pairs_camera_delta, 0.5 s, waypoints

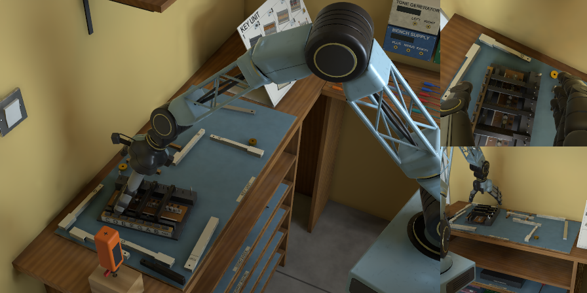R -247 90 1567, -49 57 66, 11 -72 69, 152, tips 0 -93 175, 30 91 177, 0 91 177, -30 91 178. Camera 1223, 0 -75 -67

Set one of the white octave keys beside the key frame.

position x=+16 y=+40 z=-48 rotation rx=-2.0 ry=-18.7 rz=-19.9 thumb thumb_x=+0 thumb_y=-13 thumb_z=-7 index index_x=+0 index_y=+12 index_z=-7 middle middle_x=+0 middle_y=+12 middle_z=-7 ring ring_x=+0 ring_y=+12 ring_z=-7
